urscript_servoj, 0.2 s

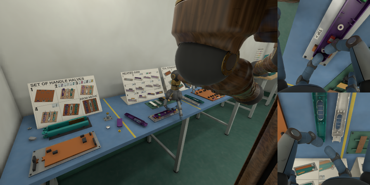R joints 61 72 -85 91 72 -95 -25, 709 -438 909, 0 0 -100, 60 80 0, 12, tips 0 -16 162, 144 0 159, 0 16 162, -146 0 158. L joints -86 67 94 99 -66 -90 -110, 562 -110 824, 0 0 -100, 12 99 0, 12, tips 0 16 163, 126 0 172, 0 -15 163, -130 0 170. Torso joints 324. Base. Camera -125 494 1339, 84 -38 -39, -40 -91 2
servoj([1.0639, 1.2653, -1.4804, 1.5898, 1.2577, -1.6632, -0.4313]) # right
rq_move(239) # right
set_thumb([0.000, -0.016, 0.162]) # right
set_index([0.144, 0.000, 0.159]) # right
set_middle([0.000, 0.016, 0.162]) # right
set_ring([-0.146, 0.000, 0.158]) # right
servoj([-1.5068, 1.1679, 1.6340, 1.7298, -1.1599, -1.5744, -1.9249]) # left
rq_move(239) # left
set_thumb([0.000, 0.016, 0.163]) # left
set_index([0.126, 0.000, 0.172]) # left
set_middle([0.000, -0.015, 0.163]) # left
set_ring([-0.130, 0.000, 0.170]) # left
set_torso([0.324])
set_base([0.000, 0.000, 0.0000])

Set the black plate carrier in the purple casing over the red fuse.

set_thumb([0.000, -0.015, 0.162]) # right
set_index([0.146, 0.000, 0.157]) # right
set_ring([-0.145, 0.000, 0.158]) # right
servoj([-1.5061, 1.1708, 1.6284, 1.7342, -1.1637, -1.5799, -1.9274]) # left
set_thumb([0.000, 0.015, 0.163]) # left
set_middle([0.000, -0.016, 0.163]) # left
set_base([0.000, 0.000, -0.0001])
